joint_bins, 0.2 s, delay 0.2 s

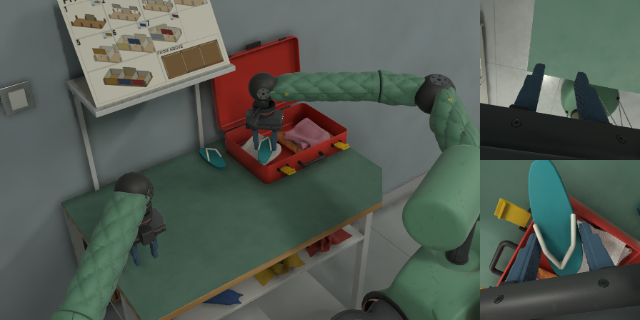R joints 104 32 -96 88 -78 93 -80, 852 -102 929, -3 -1 -100, 69 72 -3, 46. L joints 107 75 -93 120 101 -100 46, 616 434 941, 0 0 -100, 1 -100 0, 37. Torso joints 462. Camera -408 791 1978, 69 -43 -58, -55 -83 -3

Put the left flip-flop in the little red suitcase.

130 131 125 127 130 128 152 103 128 128 128 128 128 128 128 86 129
